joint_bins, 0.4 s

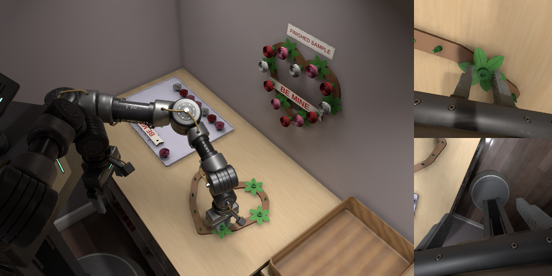R joints 135 0 -87 116 -69 41 -144, 316 21 418, 0 0 -100, 0 -100 0, 110. L joints 84 17 -114 70 -64 3 100, 589 197 25, 0 0 -100, -70 -71 0, 32. Torso joints 776. Base. Camera 700 -454 1190, -16 67 -72, 98 22 -2

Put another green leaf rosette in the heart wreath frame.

129 127 128 127 128 129 127 255 146 153 129 146 119 136 127 80 127 128 128 128
